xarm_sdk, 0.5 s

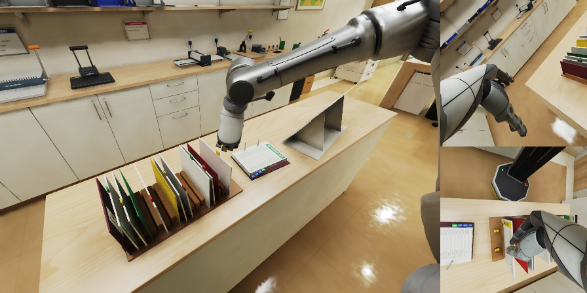R 609 -166 221, 63 -4 -77, -71 35 -60, 0, tips 17 40 134, 17 62 135, 7 47 80, -11 44 71. L 429 500 377, 0 0 -100, -100 -1 0, 104, tips 9 10 133, 25 -112 135, 6 -113 135, -11 -113 131. Base. Head -14 38. Camera 138 -19 587, 76 -19 -62, -24 -97 0
right.set_servo_cartesian([609.4, -166.1, 221.2, -142.0, 11.1, -107.8])
right.set_gripper_position(0)
right.move_thumb(16.8, 39.8, 134.1)
right.move_index(17.4, 61.8, 135.3)
right.move_middle(7.0, 46.6, 79.8)
right.move_ring(-10.5, 43.6, 71.4)
left.set_servo_cartesian([429.4, 500.2, 377.1, 179.8, -0.1, -89.7])
left.set_gripper_position(850)
left.move_thumb(8.8, 10.0, 133.1)
left.move_index(24.9, -112.4, 134.9)
left.move_middle(6.5, -112.6, 135.3)
left.move_ring(-11.3, -113.2, 131.3)
base.move(0.0, 0.0, 0.0)
head.move(-13.9, 37.9)

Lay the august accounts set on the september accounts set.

right.set_servo_cartesian([574.7, -15.4, 231.6, -161.8, 10.1, -133.1])
right.set_gripper_position(4)
right.move_thumb(16.4, 39.8, 134.1)
right.move_index(17.3, 62.0, 135.4)
right.move_middle(6.9, 46.8, 79.6)
right.move_ring(-10.5, 43.6, 71.5)
left.set_servo_cartesian([429.5, 500.1, 377.5, 179.8, -0.1, -89.7])
base.move(0.1, 0.0, 0.0)
